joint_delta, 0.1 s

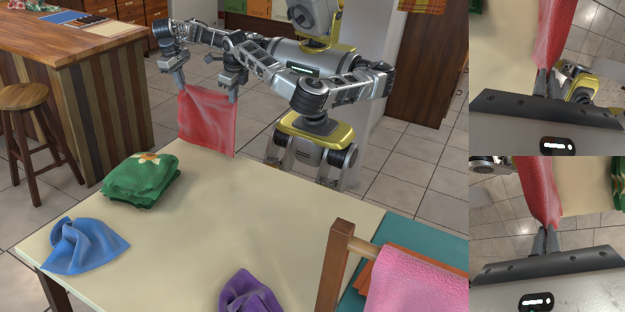R joints 89 93 -68 119 -67 114 -62, 265 -387 1068, -18 13 -98, 98 7 -17, 5. L joints 95 -14 -74 89 -78 94 20, 249 -173 1072, -17 -15 -97, -98 -6 18, 5. Torso joints 416. Base. Camera 1223 538 1659, -67 -48 -56, -59 81 1

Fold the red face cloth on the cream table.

R500500500499500500501495 L500500500500500500499499 B500500500
